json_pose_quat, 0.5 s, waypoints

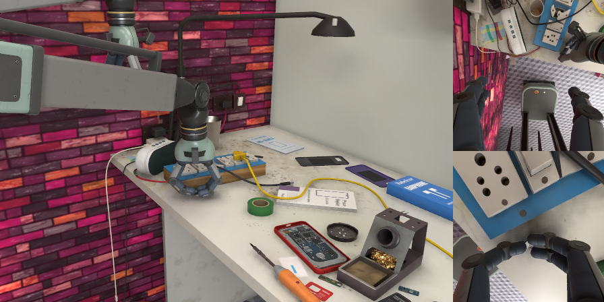R 716 17 6, 6 2 -100, 79 -61 3, 3, tips 0 -12 129, 12 6 130, -12 10 131. L 635 174 239, 0 0 -100, 0 -100 0, 126, tips 0 75 145, 12 -74 147, -12 -74 147. Camera 148 -692 440, 64 69 -34, 73 -68 1
{"right": {"position": [0.716, 0.017, 0.006], "rotation": [0.005, 0.897, 0.442, 0.029], "gripper": 0.003, "thumb": [0.000, -0.012, 0.129], "index": [0.012, 0.006, 0.130], "middle": [-0.012, 0.010, 0.131]}, "left": {"position": [0.635, 0.174, 0.239], "rotation": [0.000, -1.000, 0.000, 0.000], "gripper": 0.126, "thumb": [0.000, 0.075, 0.145], "index": [0.012, -0.074, 0.147], "middle": [-0.012, -0.074, 0.147]}}

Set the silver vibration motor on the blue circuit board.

{"right": {"position": [0.716, 0.014, 0.021], "gripper": 0.000, "thumb": [0.000, -0.009, 0.128], "index": [0.012, 0.005, 0.130], "middle": [-0.012, 0.008, 0.129]}, "left": {"position": [0.635, 0.173, 0.239]}}
